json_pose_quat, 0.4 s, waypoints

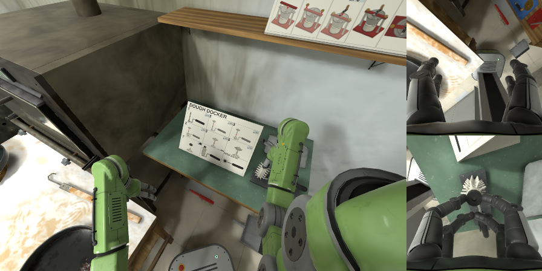R 389 -415 151, 0 -1 -100, 58 -81 0, 24, tips 18 -20 146, 18 20 146, -18 6 142, -18 -6 142. L 394 201 129, 0 0 -100, 0 -100 0, 126, tips 18 74 147, 18 -74 147, -18 -74 147, -18 74 147. Base. Camera 107 -19 813, 62 -15 -77, -24 -97 0
{"right": {"position": [0.389, -0.415, 0.151], "rotation": [0.003, 0.952, 0.305, -0.003], "gripper": 0.024, "thumb": [0.018, -0.020, 0.146], "index": [0.018, 0.020, 0.146], "middle": [-0.018, 0.006, 0.142], "ring": [-0.018, -0.006, 0.142]}, "left": {"position": [0.394, 0.201, 0.129], "rotation": [0.000, -1.000, 0.000, 0.001], "gripper": 0.126, "thumb": [0.018, 0.074, 0.147], "index": [0.018, -0.074, 0.147], "middle": [-0.018, -0.074, 0.147], "ring": [-0.018, 0.074, 0.147]}, "base": [0.000, 0.000, 0.000]}

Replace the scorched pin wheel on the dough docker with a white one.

{"right": {"position": [0.393, -0.419, 0.150], "rotation": [0.002, 0.894, 0.447, -0.003], "gripper": 0.030, "thumb": [0.019, -0.023, 0.147], "index": [0.018, 0.024, 0.147], "middle": [-0.018, 0.010, 0.142], "ring": [-0.018, -0.009, 0.142]}, "left": {"rotation": [0.000, -1.000, 0.000, 0.000]}}
